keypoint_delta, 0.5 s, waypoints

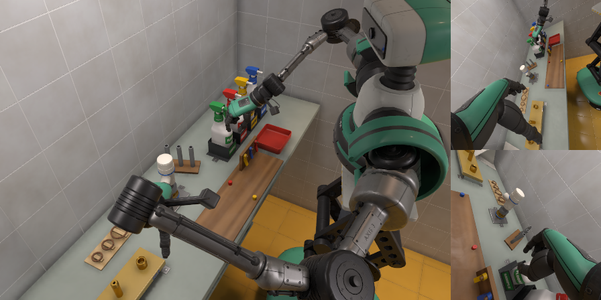R 23 801 1000, -17 98 11, -97 -15 -19, 13, tips 15 27 124, 15 67 125, 6 44 74, -10 40 66, -21 39 60. L -125 564 404, 0 100 0, 11 0 -99, 96, tips 15 12 123, 21 -106 124, 4 -106 125, -13 -107 122, -28 -104 102. Base. Camera 1823, -1 67 74, 100 2 0

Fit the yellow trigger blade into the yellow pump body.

R540551480483496519498500488t500500500i500500499m500500500r500500500l500500500 L500500500
